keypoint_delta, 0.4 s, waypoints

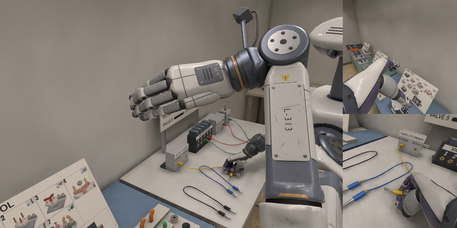R 294 776 1067, -20 90 -39, -89 0 45, 2, tips 18 34 105, 18 58 107, 7 44 69, -10 40 61, -21 39 55. L -18 158 458, -51 67 54, 83 24 50, 96, tips 15 12 123, 21 -106 124, 4 -106 125, -13 -107 122, -28 -104 102. Base. Camera 773, 0 37 93, 100 1 0

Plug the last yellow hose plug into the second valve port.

R520456504451492513464490516t501504499i501497499m500500495r500500497l500501497 L500500500 B500500501
